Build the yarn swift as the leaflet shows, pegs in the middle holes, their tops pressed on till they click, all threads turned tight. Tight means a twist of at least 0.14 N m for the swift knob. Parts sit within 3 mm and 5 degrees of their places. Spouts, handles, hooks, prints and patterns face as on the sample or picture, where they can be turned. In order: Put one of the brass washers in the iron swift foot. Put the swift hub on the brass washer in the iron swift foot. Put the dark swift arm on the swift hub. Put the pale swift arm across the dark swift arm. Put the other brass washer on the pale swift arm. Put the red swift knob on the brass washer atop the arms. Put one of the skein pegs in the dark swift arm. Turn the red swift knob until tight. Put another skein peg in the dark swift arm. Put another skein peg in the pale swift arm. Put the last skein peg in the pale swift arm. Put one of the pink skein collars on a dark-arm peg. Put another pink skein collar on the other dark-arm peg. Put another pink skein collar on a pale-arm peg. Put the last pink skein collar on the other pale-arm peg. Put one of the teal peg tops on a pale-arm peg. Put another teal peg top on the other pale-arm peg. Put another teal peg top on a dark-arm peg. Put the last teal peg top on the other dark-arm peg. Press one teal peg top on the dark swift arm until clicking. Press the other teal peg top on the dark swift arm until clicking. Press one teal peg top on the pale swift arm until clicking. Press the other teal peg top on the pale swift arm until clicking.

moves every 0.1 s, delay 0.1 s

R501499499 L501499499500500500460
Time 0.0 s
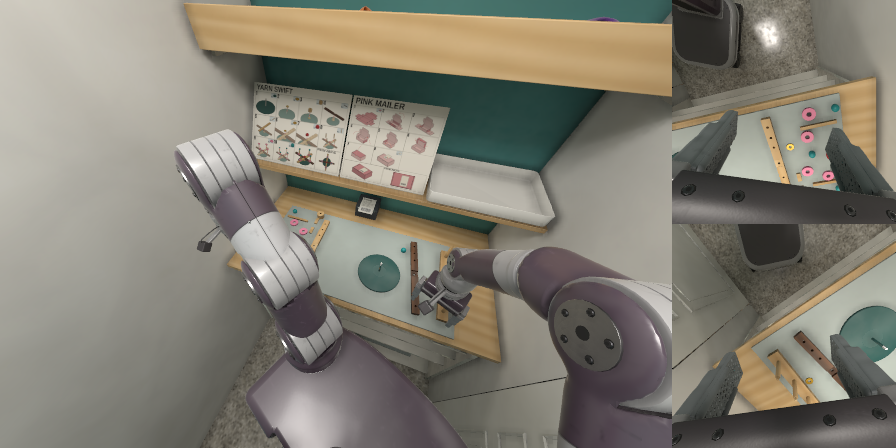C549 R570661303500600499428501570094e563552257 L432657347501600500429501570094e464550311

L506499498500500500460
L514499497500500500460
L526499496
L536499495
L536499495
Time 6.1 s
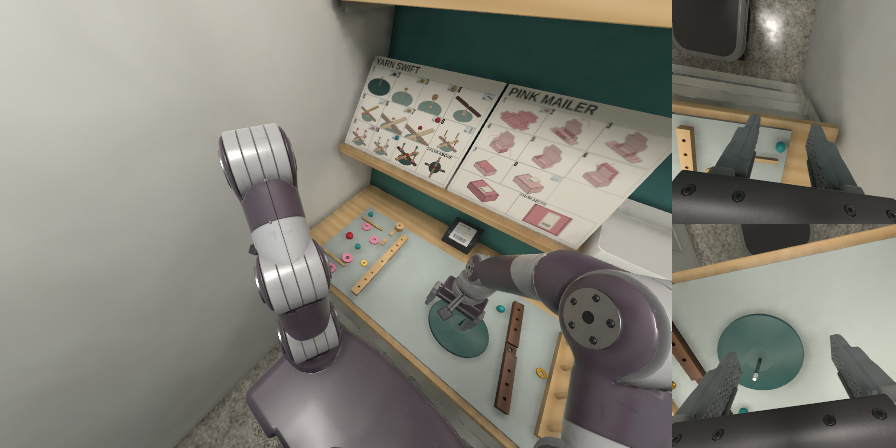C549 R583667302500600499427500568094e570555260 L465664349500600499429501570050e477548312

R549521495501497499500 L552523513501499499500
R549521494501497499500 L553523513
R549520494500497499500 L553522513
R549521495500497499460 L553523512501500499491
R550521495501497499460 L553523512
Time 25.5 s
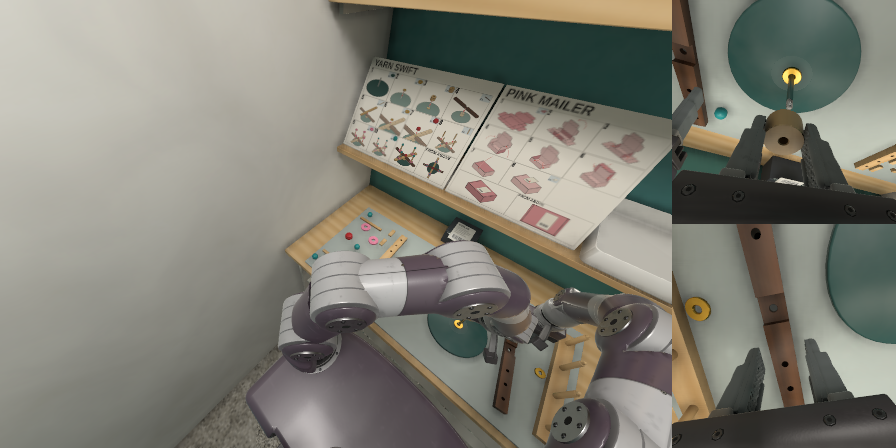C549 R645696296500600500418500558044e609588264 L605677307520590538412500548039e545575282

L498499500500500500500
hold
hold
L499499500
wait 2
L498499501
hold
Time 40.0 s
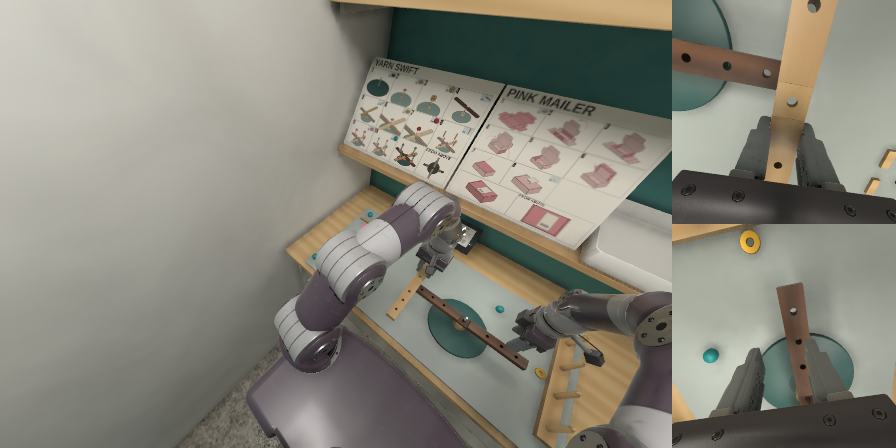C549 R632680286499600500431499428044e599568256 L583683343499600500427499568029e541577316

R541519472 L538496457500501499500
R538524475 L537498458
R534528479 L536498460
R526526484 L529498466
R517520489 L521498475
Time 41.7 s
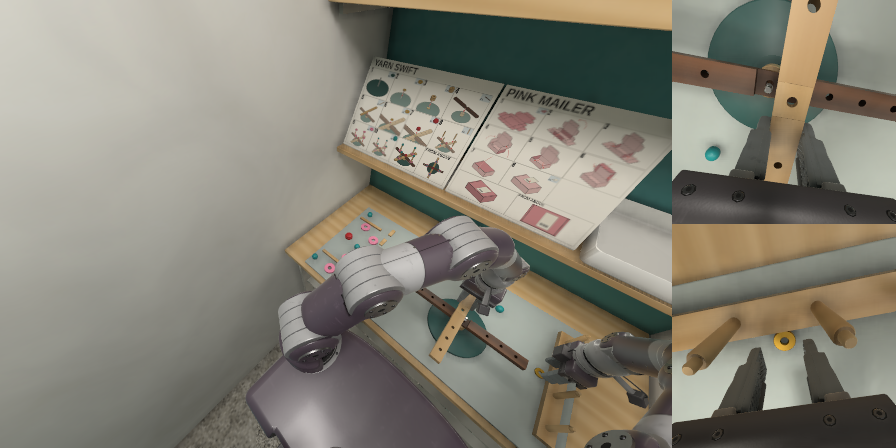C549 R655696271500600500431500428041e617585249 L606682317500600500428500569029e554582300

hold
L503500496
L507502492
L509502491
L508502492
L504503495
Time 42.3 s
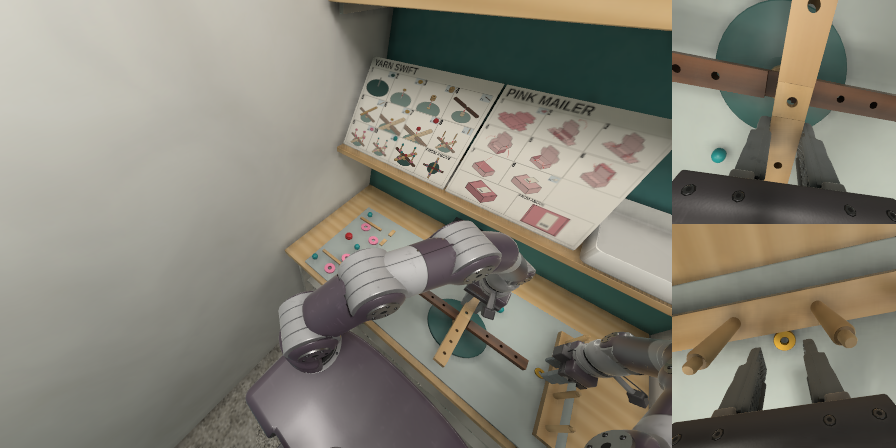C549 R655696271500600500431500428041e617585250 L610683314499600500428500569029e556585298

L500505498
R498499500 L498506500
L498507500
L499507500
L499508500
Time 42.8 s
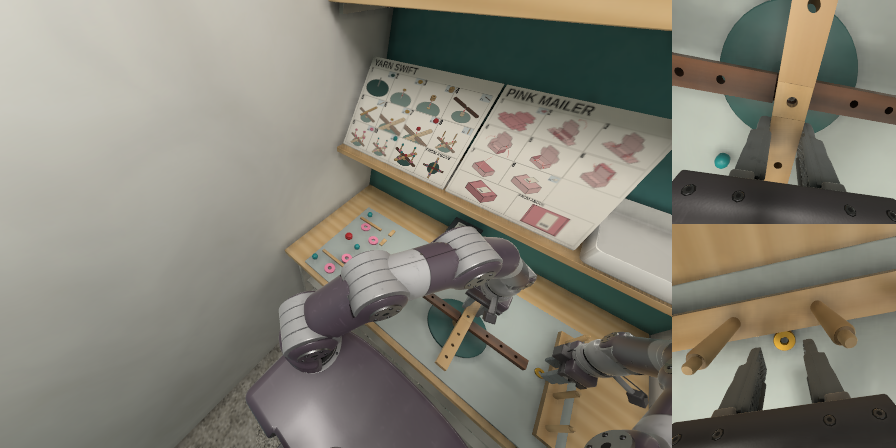C549 R655696271500600500431500428041e617585250 L611686313500600500428500569029e557587298

L499507500
L499507500
L499504500
hold
hold
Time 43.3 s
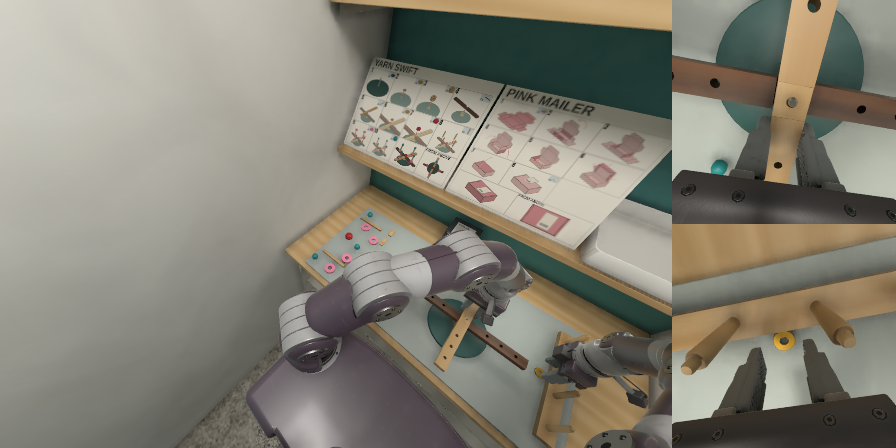C549 R655696272500600500431500428041e617585250 L611689313499600500428500569029e558590299

L498499500
L498497500
hold
hold
L498501499
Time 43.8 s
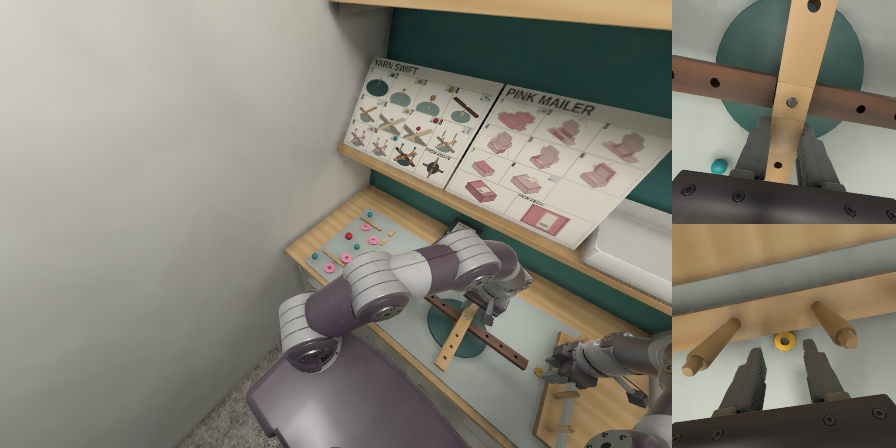C549 R655696271500600500431500428041e617585250 L611689313500600500428500569029e557589298

L498503499
L499502500
L499500500
hold
L498499500
hold
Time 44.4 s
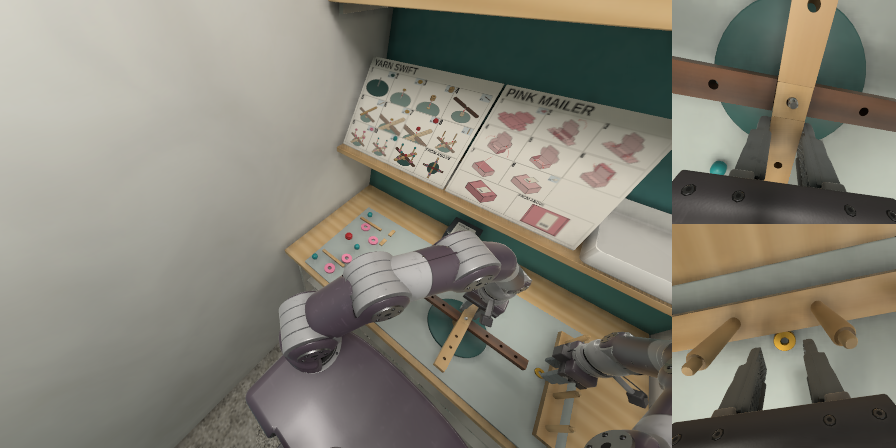C549 R655696271500600500431500428041e617585250 L611690313500600500428500569029e558590298

hold
R497505501500499499500 L499501500501500499500
R495511502 L499503500502500498500
R495516502 L499503500
R497517501 L499500500
R498515500
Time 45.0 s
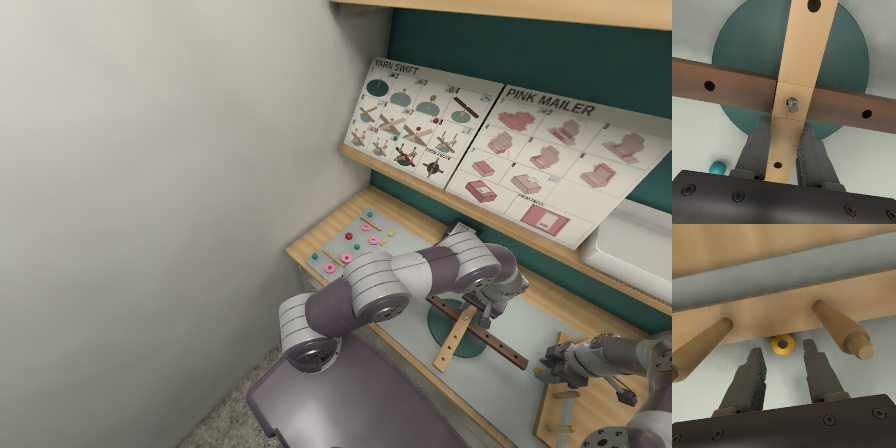C549 R654702272500600500432500427041e617588251 L611692313501600502428500569029e558590298

R499511500
R499505500
hold
R498500500500500500460
hold
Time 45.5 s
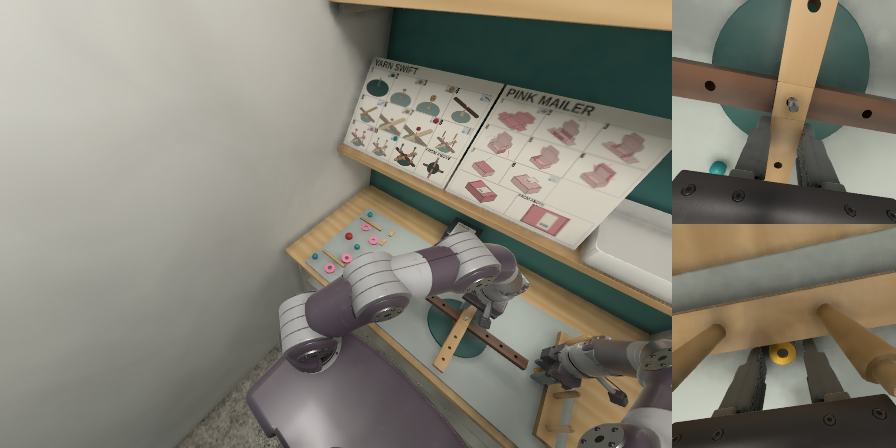C549 R654706272500600500432500427039e619592252 L611691313501600502428500569029e558590298

hold
R499500501500500499500
hold
R499500500
hold
hold
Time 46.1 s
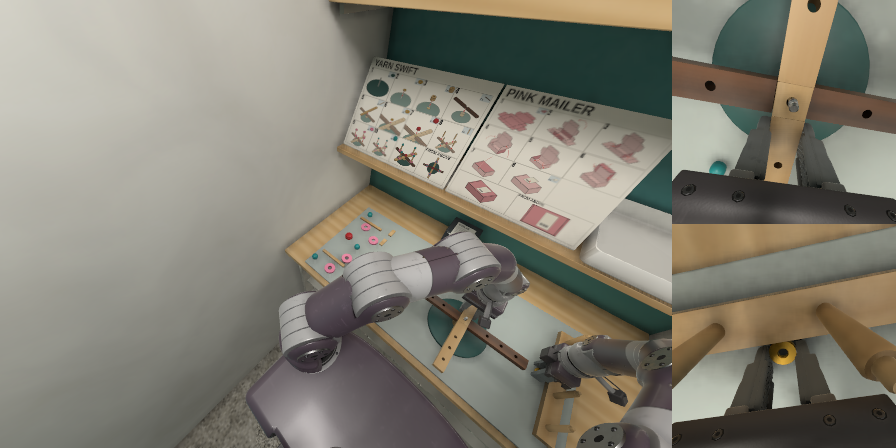C549 R654706272500600500432500427026e619592252 L611691313501600502428500569029e558590298

L498501500
L498503500
L499503500
L499501500500500500515
hold
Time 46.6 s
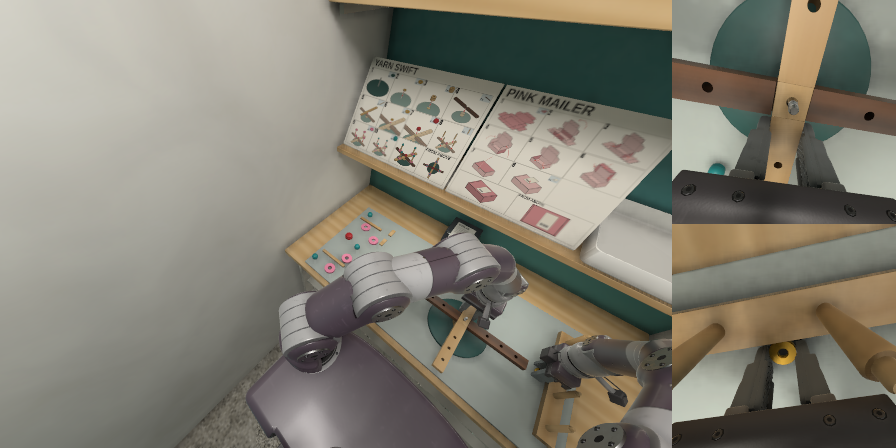C549 R654706272500600500432500427026e619592252 L611692313501600502428500569029e558591298

hold
L499499500
R499498500 L499497500
R499491500 L499490500
R498480501 L498482500
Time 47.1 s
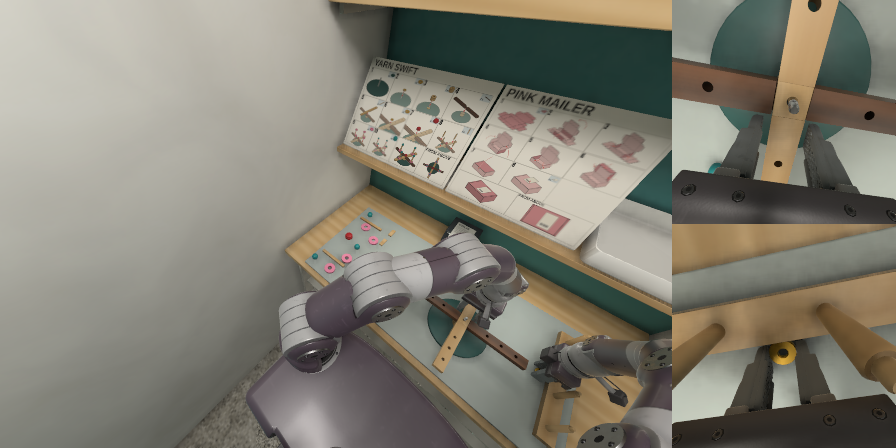C549 R654705272501600500432500427026e618591252 L611692313501600502428500569044e558591298

R492467503500503500500 L498477500
R485458507500508500500 L495477502
R476457514499515500500 L488483510500499500500
R468460520499523500500 L479489520500497500500
R461469525499526501500 L469495529500495500500
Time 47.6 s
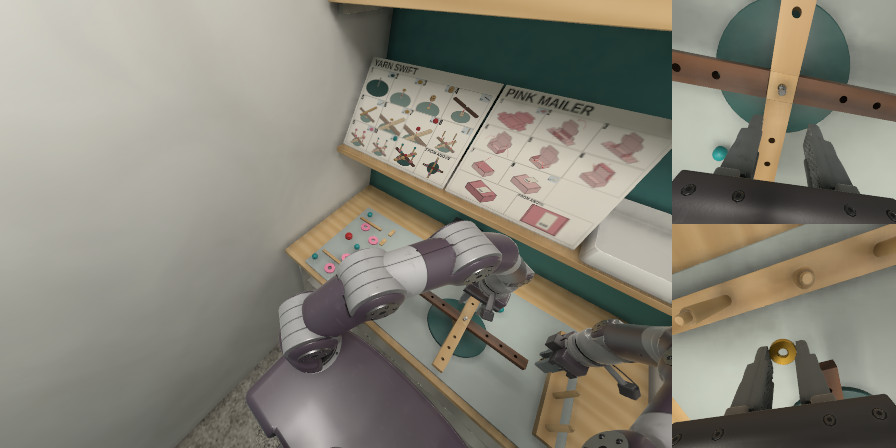C549 R647687277502600499421501439026e611578252 L608682316501600502427500568044e555583299

R457478529500527501500 L462497536500494500500
R454488532500527501500 L458499539500494501500
R453494533501527501500 L458501539500493501500
R453498533501527501500 L458502539500493501500
R453499533501527501500 L458503539500494501500
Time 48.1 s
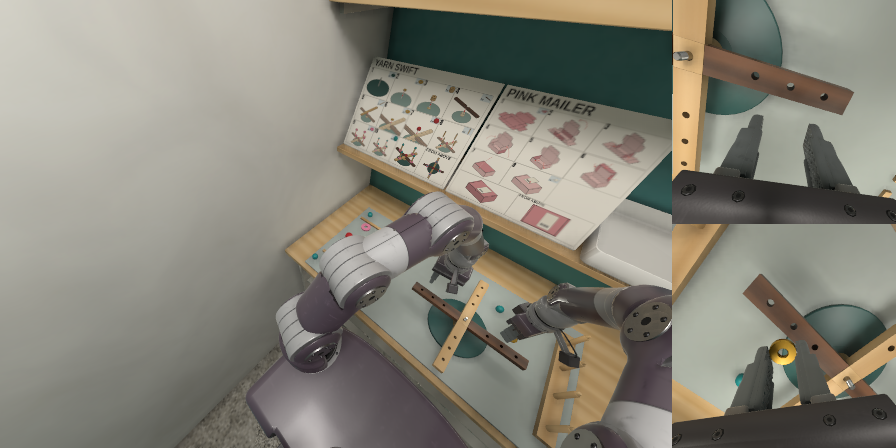C549 R623679294501600499401501488026e594569260 L586682337501600501419500558044e543576311

R457499532502525501500 L458503539500494501500
R462498528502522501500 L458504539500493501500
R471497520501516501500 L457505538500493501500
R481496513501510501500 L458505538500493500504
R490497507501505501500 L459505538501494500500
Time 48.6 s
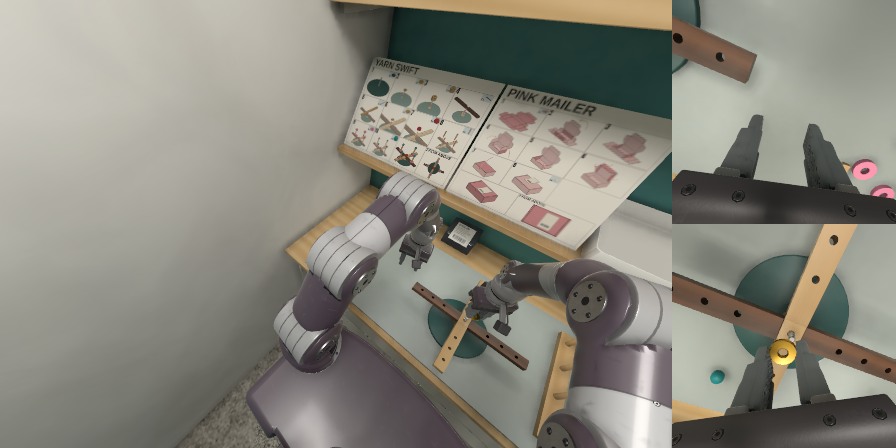C549 R607679307501600500402501522026e585568266 L565685357501600500412501548048e533575324

R497499502 L459506538501494501500
R500500499500501500500 L459506538500493501500
L458507538500493501500
L458508538501493501500
L458508538501493501500
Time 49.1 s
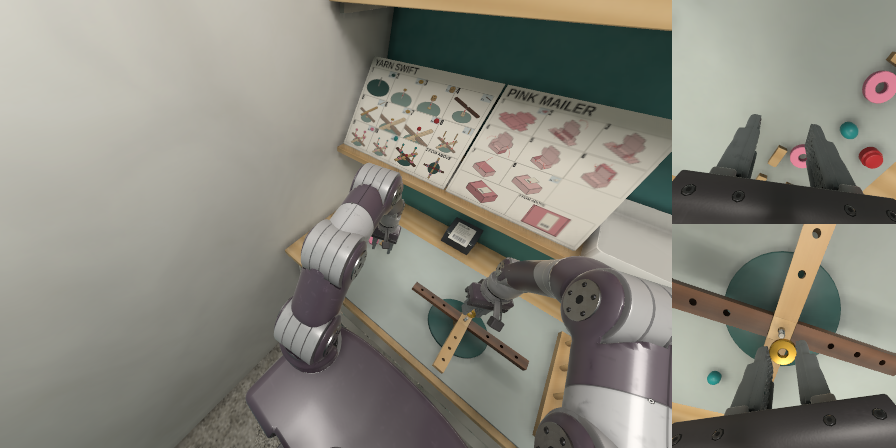C549 R606679307500600500403500524026e584569267 L543689377500600500407500537048e521580336

L458509537501493500500
L458509537501493500500
L461509536501494501500
L464508533500494501500
L472506526
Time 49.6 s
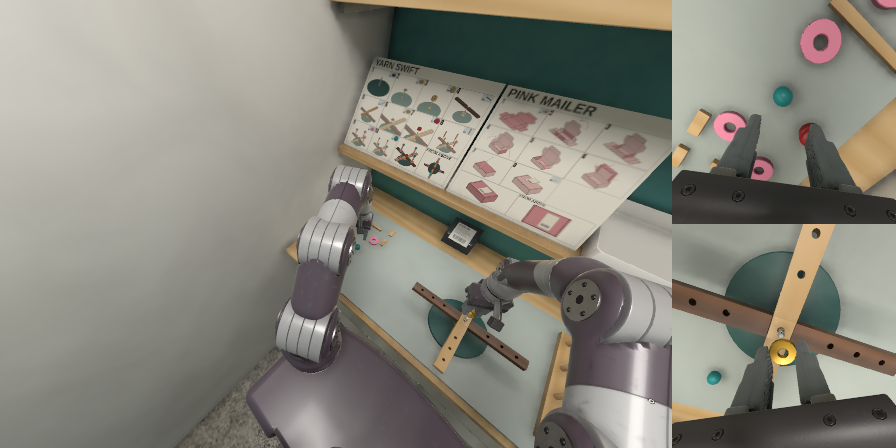C549 R606679307500600500403500524026e585569266 L525693394500600499404500527048e511587345

L481503517501497500500
L490501508
R500499498
hold
hold
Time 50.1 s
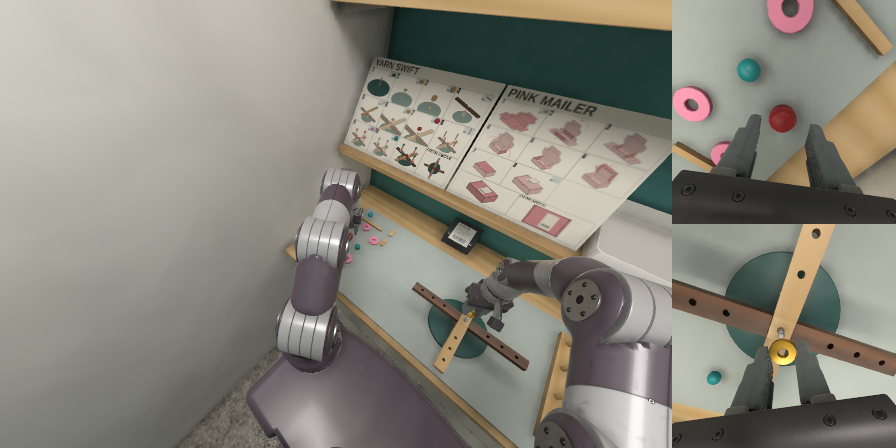C549 R606679307500600500403500524026e584569266 L517695401500600500403500524048e506592350

hold
hold
R501499498 L502499498
hold
L501498498
hold
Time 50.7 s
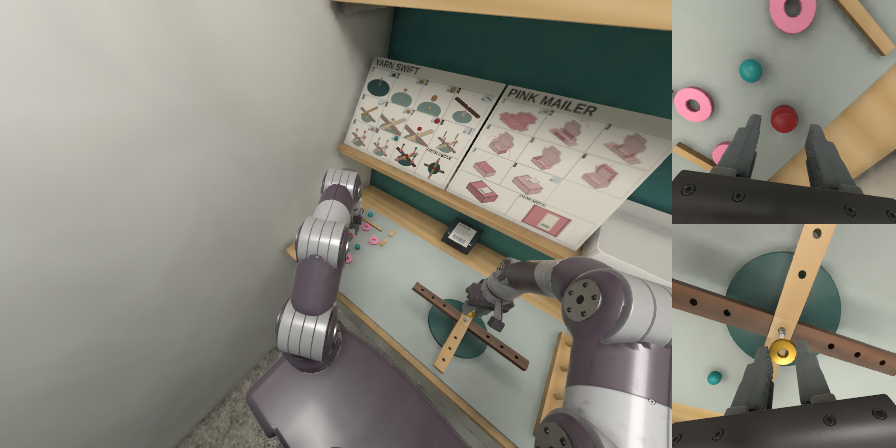C549 R606678307500600500403500524026e585569266 L518695401500600500403500524048e506592350

hold
R499508496 L499506499
R499515494 L499514500
R500515495 L500518500
R500511498 L500518500501499501500
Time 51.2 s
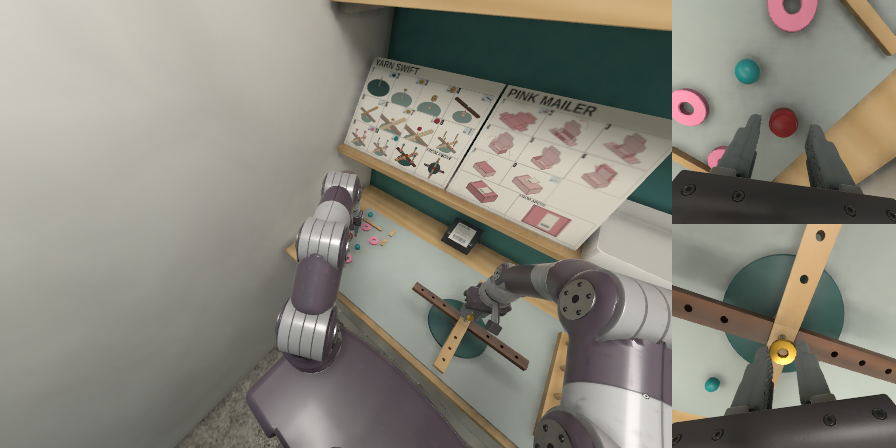C549 R606683306500600500403500524026e585570267 L518699401500600500403500524048e506594351

R500510498 L500515499
R500509498 L500511498500500500460
R500509498 L500505499500501500460
R500508498 L500500499501500500460
R500505499 L500499498501500500490
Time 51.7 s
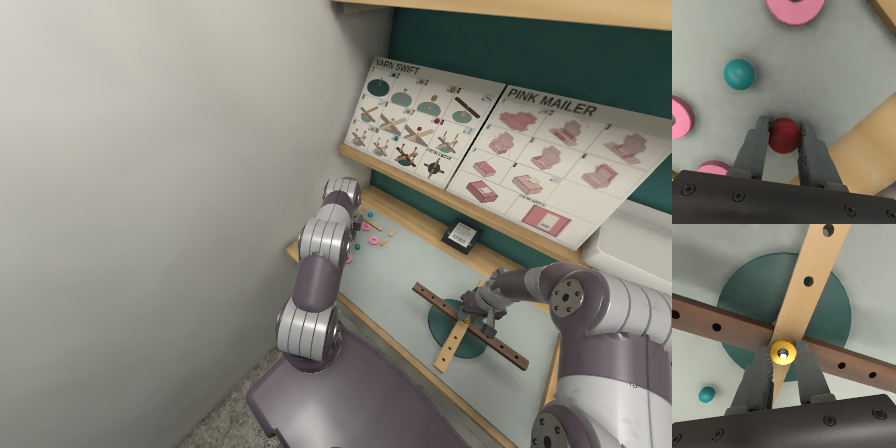C549 R606688306500600500403500524026e586574269 L518705402499600500403499523032e507600352

R500501499 L500499498500500500490
L500499499500500500490
hold
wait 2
R500500499
R500501499
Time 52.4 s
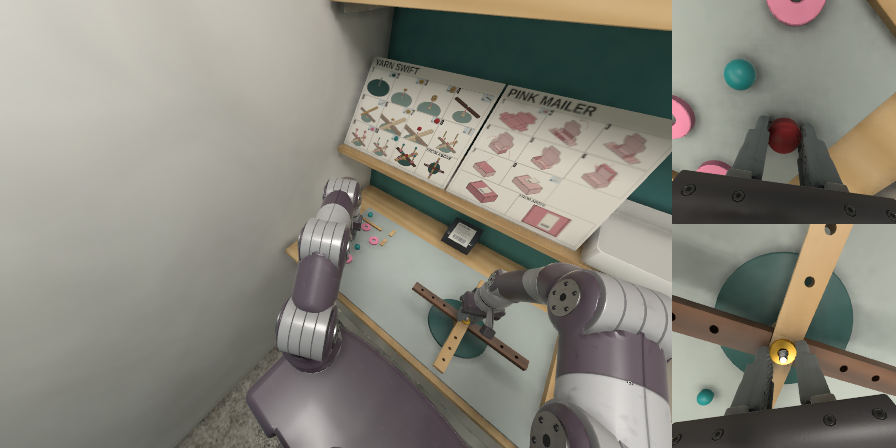C549 R606689306500600500403500524026e587575270 L518705402500600500403500523032e507600352

hold
R500500498500500500515
hold
hold
hold
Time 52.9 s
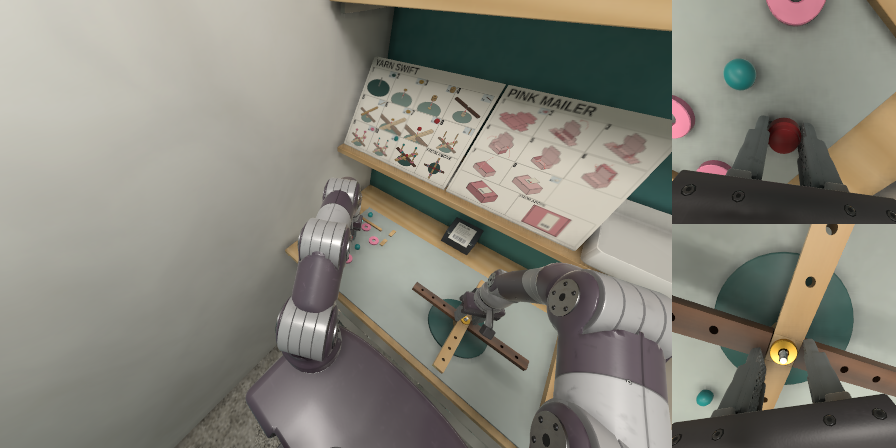C549 R606689306500600500403500524041e587575270 L518705402500600500403500523032e507600352

R500499499 L500498499
R500492499 L500492498
R501483499 L501485497500499500500
R508479497502503499500 L508481490500495500500
R517480494504506499500 L516482480500491500500
R532484491506509499500 L526483470500488500500
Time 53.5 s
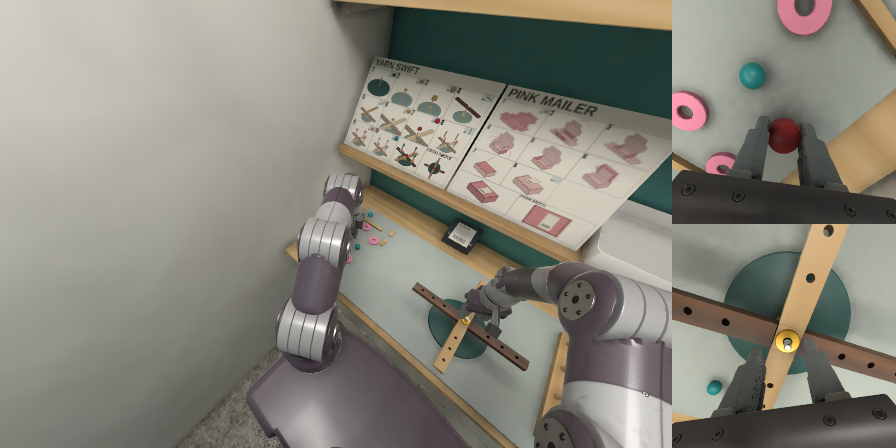C549 R609683305501600502404501526041e587571267 L520700399500600501402499518032e508595350

R546487488507512498500 L533484462499485500500
R554491486508514497500 L537486458499483499500
R556494486508514496500 L538487457499482499500
R556496486508514495500 L538488457499482499500
R556496486508515494493 L538488456499483499500
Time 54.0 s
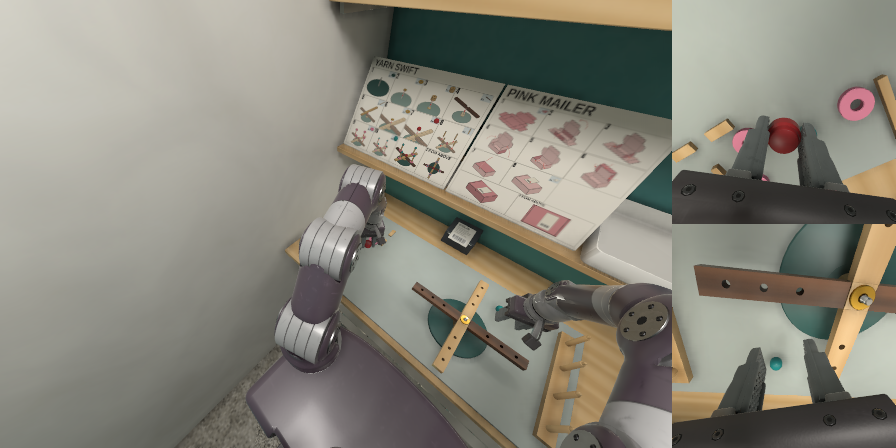C549 R636678299508598515413499550041e598569257 L539692377499600500401500486032e519581337

R557497485508515494500 L538489456500483499500
R557498485507514494500 L538489456500483500500
R557498485507514493500 L538490456499482500500
R556498486507514493500 L538490456499482499500
R554498486507514493500 L538491457499482499500
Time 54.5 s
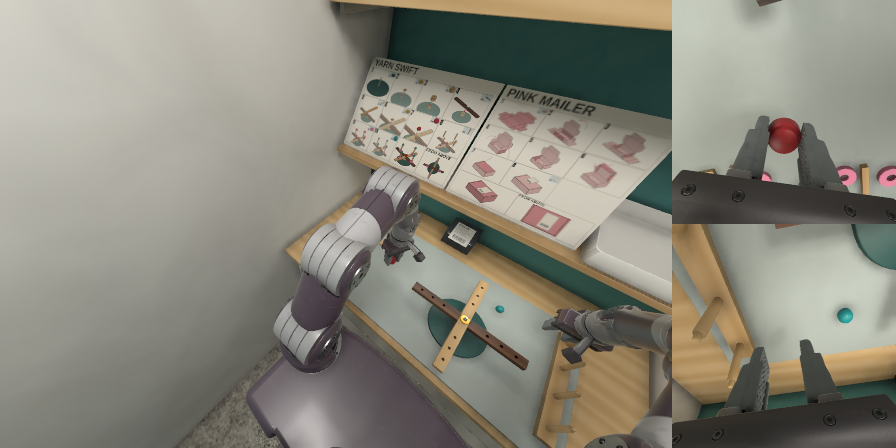C549 R663677292522595524427500569034e608573251 L557687357499600501409499459032e528575326

R549498487506512493500 L538491457499482499500
R537499490504509494500 L538491456499483499500
R524498494502506496500 L538491456499483499500
R512498497501504497500 L538491456499482499500
L538491457499482499500
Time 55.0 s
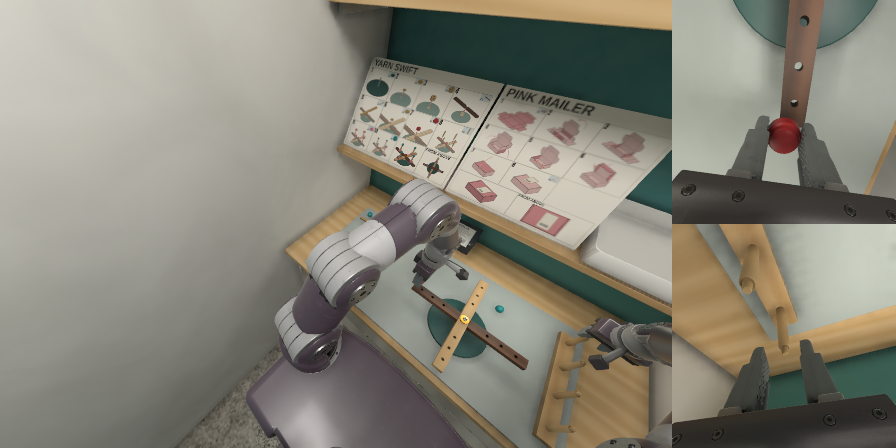C549 R683677287534591526440500580034e615580247 L577683335499600500426500432032e538572312

L538491457499482499500
L538492457499482499500
L536492459500483499500
L532493462500485499500
L525494471499488499500
